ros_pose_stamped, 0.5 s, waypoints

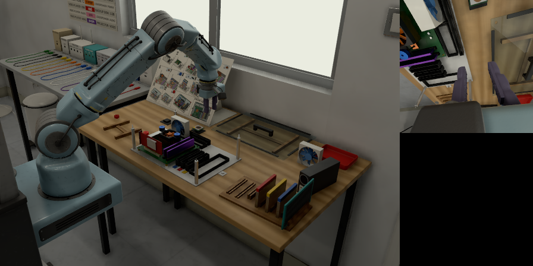R 631 -53 141, 0 -1 -100, 100 -2 0, 33. Base. Camera -371 -951 742, 65 61 -46, 68 -73 0
pose: {position: {x: 0.6309, y: -0.0534, z: 0.1413}, orientation: {x: 0.713, y: 0.701, z: -0.001, w: 0.003}}
gripper: {position: 0.0329}
base: {forward: 0.0000, left: 0.0000, turn_left: 0.000}

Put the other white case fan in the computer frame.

pose: {position: {x: 0.6304, y: -0.0547, z: 0.1409}, orientation: {x: 0.711, y: 0.703, z: -0.003, w: -0.002}}
base: {forward: -0.0010, left: -0.1379, turn_left: -0.006}
